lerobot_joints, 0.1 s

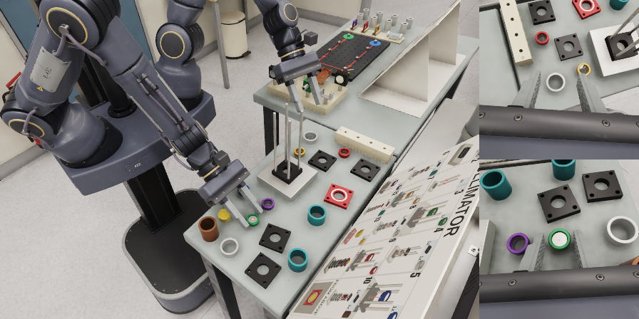R joints -42 60 -10 114 48 -40 155, 508 28 21, 76 6 -64, 9 -100 0, 38. L joints 34 7 2 128 58 15 74, 418 334 117, 60 -17 -78, -25 -97 1, 48. Torso joints 584. Base. Camera 834 -220 630, -56 41 -72, 67 74 -9
{"right_j1.pos": -41.5, "right_j2.pos": 60.3, "right_j3.pos": -10.2, "right_j4.pos": 113.6, "right_j5.pos": 47.6, "right_j6.pos": -40.4, "right_j7.pos": 155.4, "right_grip.pos": 34, "left_j1.pos": 34.1, "left_j2.pos": 7.5, "left_j3.pos": 2.1, "left_j4.pos": 128.4, "left_j5.pos": 57.9, "left_j6.pos": 15.4, "left_j7.pos": 73.9, "left_grip.pos": 44, "t1.pos": 584.1, "forward.pos": 0.0, "left.pos": 0.0, "turn_left.pos": 0.0}

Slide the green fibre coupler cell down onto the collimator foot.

{"right_j1.pos": -41.6, "right_j2.pos": 60.3, "right_j3.pos": -10.3, "right_j4.pos": 113.6, "right_j5.pos": 47.6, "right_j6.pos": -40.4, "right_j7.pos": 155.4, "right_grip.pos": 0, "left_j1.pos": 34.1, "left_j2.pos": 7.5, "left_j3.pos": 2.1, "left_j4.pos": 128.4, "left_j5.pos": 57.9, "left_j6.pos": 15.4, "left_j7.pos": 73.9, "left_grip.pos": 44, "t1.pos": 584.1, "forward.pos": -0.1, "left.pos": 0.1, "turn_left.pos": 0.0}
